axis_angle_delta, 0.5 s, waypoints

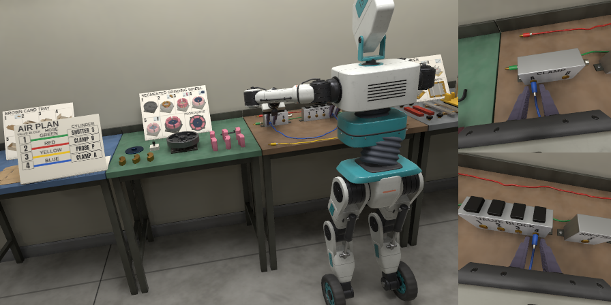R 604 -71 37, 58 -1 -82, -2 -100 0, 28. L 612 325 38, 58 -1 -82, -2 -100 0, 28. Base. Camera -1373 813 733, 91 -10 -39, -15 -98 -10

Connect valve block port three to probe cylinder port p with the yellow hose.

right position: -2.8 -0.9 5.0; rotation: 0.05 0.13 -0.99 3.0; gripper: 3.2
left position: -2.4 0.1 4.7; rotation: 0.04 0.00 1.00 2.0; gripper: 3.2
base: 0.0 0.0 0.0
